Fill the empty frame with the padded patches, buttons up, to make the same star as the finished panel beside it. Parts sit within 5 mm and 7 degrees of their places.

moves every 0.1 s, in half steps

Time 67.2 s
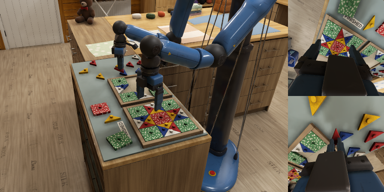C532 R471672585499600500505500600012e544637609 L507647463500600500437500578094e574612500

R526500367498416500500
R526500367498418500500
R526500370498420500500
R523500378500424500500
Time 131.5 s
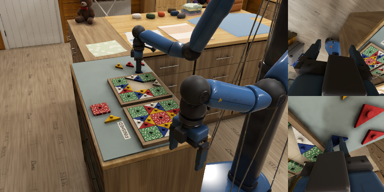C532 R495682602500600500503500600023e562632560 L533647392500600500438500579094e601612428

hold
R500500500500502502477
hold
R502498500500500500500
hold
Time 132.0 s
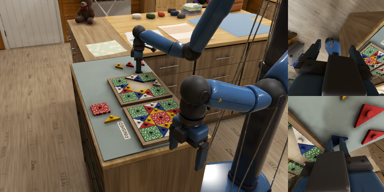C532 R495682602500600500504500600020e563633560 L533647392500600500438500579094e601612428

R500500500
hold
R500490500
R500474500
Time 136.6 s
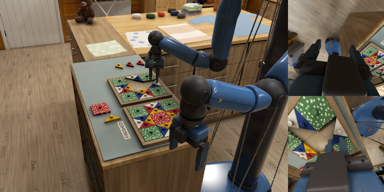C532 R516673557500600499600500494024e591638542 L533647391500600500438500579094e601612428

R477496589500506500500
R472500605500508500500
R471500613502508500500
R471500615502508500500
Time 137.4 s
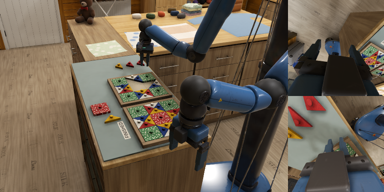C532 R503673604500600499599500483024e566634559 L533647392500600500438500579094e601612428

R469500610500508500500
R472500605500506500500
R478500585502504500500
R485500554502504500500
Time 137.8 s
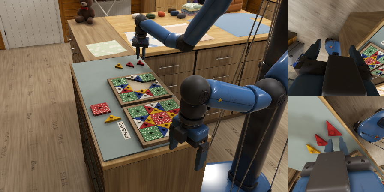C532 R498673625501600499598499479024e556626574 L533647392500600500438500579094e601612428

R491500527
R496498510
hold
hold
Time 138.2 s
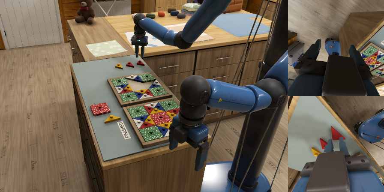C532 R497673630500600499597499478024e554624576 L533647392500600500438500579094e601612428

hold
hold
R500518500
R500532500
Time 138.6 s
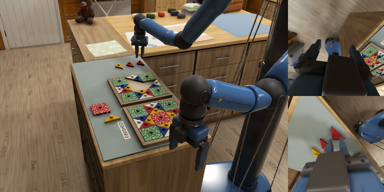C532 R496675630500600500597499478024e554624576 L533647392500600500438500579094e601612428

R500534500502502502500
R502528500
R502520500
R500510502
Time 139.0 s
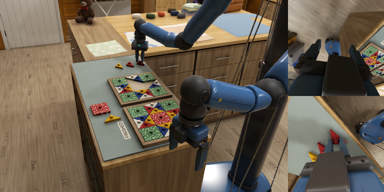C532 R497681630500600500597500477024e555625575 L533647392500600500438500579094e601612428

R500504502
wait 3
R500498500500500500477
hold
hold
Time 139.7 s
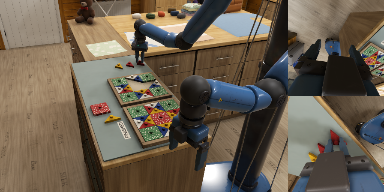C532 R497682630500600500597501477024e555625575 L533647392500600500438500579094e601612428

hold
hold
hold
R500490500
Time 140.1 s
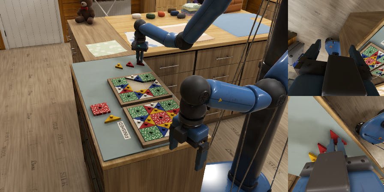C532 R497682630500600500597501477012e555625575 L533647392500600500438500579094e601612428

R500474500
R500464498500496500500
R499462492500490500500
R495470479500472500500
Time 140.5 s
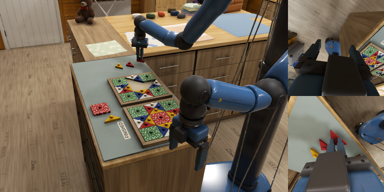C532 R496675630499600500598501480012e555625575 L533647392500600500438500579094e601612428

R492482460500444500500
R489492445500422500500
R486498437500410500500
R485500433500404500500
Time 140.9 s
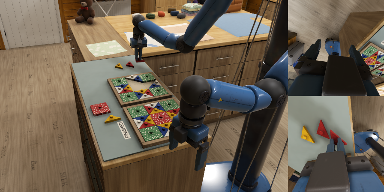C532 R494673619499600500594501534012e556628569 L533647392500600500438500579094e601612428

R487500431500402498500
R487500433500402498500
R485500433498402500500
R485500431498402500500
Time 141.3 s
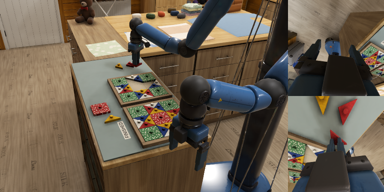C532 R491673603499600500545500589012e558630562 L533647392500600500438500579094e601612428

R485500431500400500500
R487500433500400500500
R487500433500402500500
R485498433500402500500
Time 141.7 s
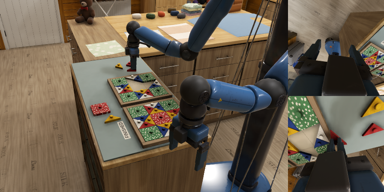C532 R488673590500600500480500598012e559632556 L533647392500600500438500579094e601612428

R487500431500402500500
R487500433500404500500
R486500437500408500500
R488500449500426500500
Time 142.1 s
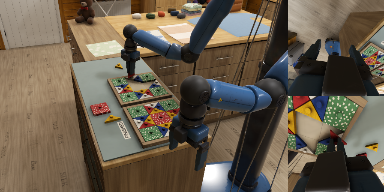C532 R484673573500600500414500551012e559633551 L533647392500600500438500579094e601612428

R493500468498452500500
R496498485498476500500
R499498496500492500500
R500500500500498500500
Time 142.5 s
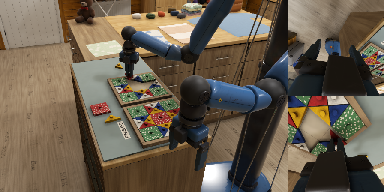C532 R483673569500600500404500529012e559633550 L533647392500600500438500579094e601612428

hold
hold
hold
R500510500
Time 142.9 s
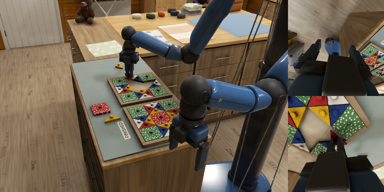C532 R483673569500600500404500529012e559633550 L533647392500600500438500579094e601612428

R500522500
R502526498
R502522500
R500516502
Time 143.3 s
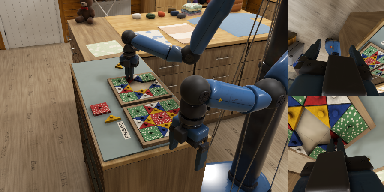C532 R483678569500600500404501529012e560633550 L533647392500600500438500579094e601612428

R500510502
R500506502
R500506500
hold
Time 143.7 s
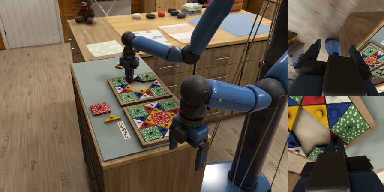C532 R483680569500600500404500529012e560633550 L533647392500600500438500579094e601612428

hold
R500500500500500500511
hold
hold
hold
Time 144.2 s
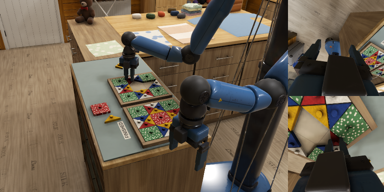C532 R483680569500600500404500529023e560633550 L533647392500600500438500579094e601612428

R500498500
R502484500
R502470502500502500500
R501468508500508500500
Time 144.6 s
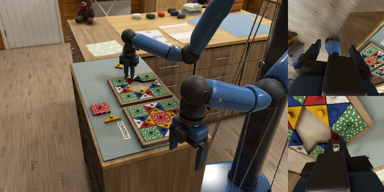C532 R483676569500600500405500531023e559633550 L533647392500600500438500579094e601612428

R498472522500516500500
R497482552500538500500
R496492584500564500500
R495498605500580500500
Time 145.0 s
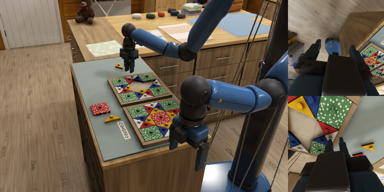C532 R482673583500600499422500563023e556631554 L533647391500600500438500579094e601612428

R495500617502590500500
R496500621502592500500
R496500621500592500500
R495500615500588500500
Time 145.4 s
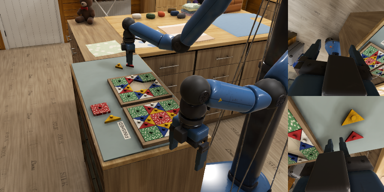C532 R481673610500600499481501598023e549625566 L533647392500600500438500579094e601612428

R495500603502580500500
R496498574502558500500
R499498544502534500500
R499498518502516500500
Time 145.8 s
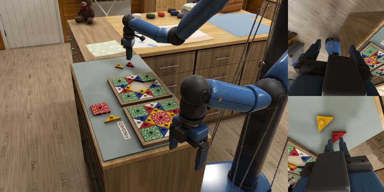C532 R481673624500600500520500598023e545619576 L533647392500600500438500579094e601612428

hold
hold
hold
hold
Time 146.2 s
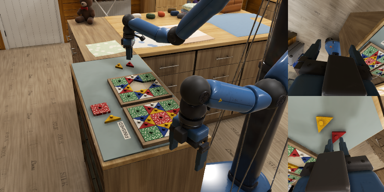C532 R481673624500600500520500598023e545619576 L533647392500600500438500579094e601612428

hold
R500518500
R500534500
R500536500500498500500
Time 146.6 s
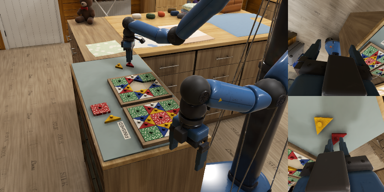C532 R480678624500600500520500598023e545619576 L533647392500600500438500579094e601612428

R500530502
R500520502
R502510500
R502504500
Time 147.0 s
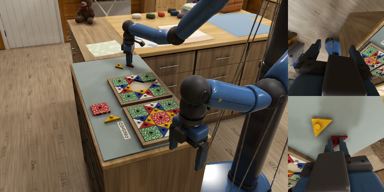C532 R480682624500600500519500598023e544618576 L533647392500600500438500579094e601612428

hold
hold
R500500500500500500477
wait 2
R500498500
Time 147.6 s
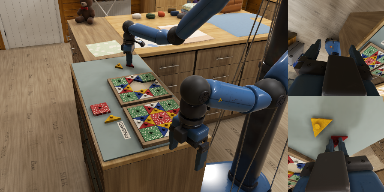C532 R480682624500600500519500598013e544619576 L533647392500600500438500579094e601612428

hold
hold
R500496500
R500482500
